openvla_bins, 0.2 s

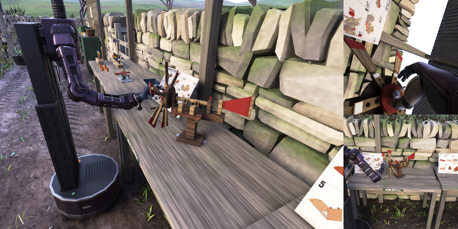R -63 -120 1090, 93 16 -32, 27 -91 31, 47, tips 6 9 104, 20 68 105, 5 68 105, -8 34 55, -18 32 50. Base. Camera 617, 3 -90 -44

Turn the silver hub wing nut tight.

132 123 134 128 128 128 162 130 128 128 128 128 128 128 128 128 128 128 128 128 128 128 128 128 128
